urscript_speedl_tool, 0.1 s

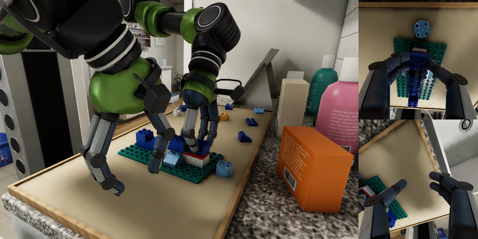R -61 157 257, 0 100 0, -77 0 -64, 43, tips 0 -31 145, 12 29 147, -12 30 146. L 44 184 416, 2 100 4, -54 5 -84, 26, tips 0 21 145, 12 -21 146, -12 -22 146. Base. Camera 251, 0 30 95, 100 0 0

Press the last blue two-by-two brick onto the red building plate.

speedl(in_tool([-0.004, 0.000, -0.003, 0.00, 0.00, 0.00]), a=5) # right
rq_move(167) # right
set_thumb([0.000, 0.000, 0.000]) # right
set_index([0.000, 0.000, 0.000]) # right
set_middle([0.000, 0.000, 0.000]) # right
speedl(in_tool([0.000, 0.002, 0.018, 0.04, 0.03, 0.00]), a=5) # left
rq_move(233) # left
set_thumb([0.000, 0.000, 0.000]) # left
set_index([0.000, 0.000, 0.000]) # left
set_middle([0.000, 0.000, 0.000]) # left
set_base([0.000, 0.000, 0.00])
